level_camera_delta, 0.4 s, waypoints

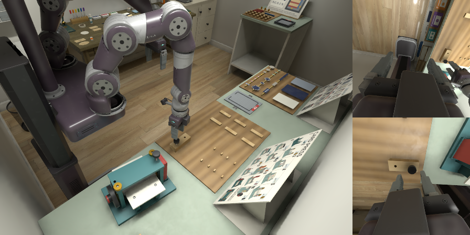R 42 722 660, 0 100 0, -51 0 -86, 48. L -75 532 947, 0 100 0, 70 0 -71, 94. Base. Camera 1679, 3 69 72, 100 -5 0

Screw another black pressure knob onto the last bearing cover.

R490553493500499500500 L500500500500500500500 B500500500
